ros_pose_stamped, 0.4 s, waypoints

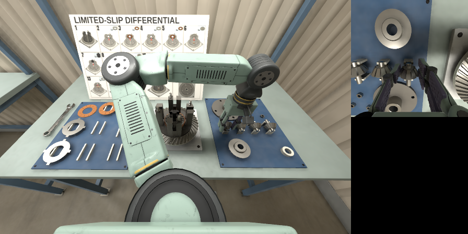R 525 -221 52, 0 0 -100, 1 100 0, 41. Base. Head 0 50. Camera 233 0 458, 64 0 -77, 0 -100 0
pose: {position: {x: 0.5251, y: -0.2214, z: 0.0520}, orientation: {x: -0.004, y: -1.000, z: 0.000, w: 0.001}}
gripper: {position: 0.0408}
base: {forward: 0.0000, left: 0.0000, turn_left: 0.000}
head: {pan: 0.001, tilt: 0.873}

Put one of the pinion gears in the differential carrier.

pose: {position: {x: 0.5253, y: -0.2213, z: 0.1027}, orientation: {x: -0.005, y: -1.000, z: 0.000, w: 0.000}}
gripper: {position: 0.0310}
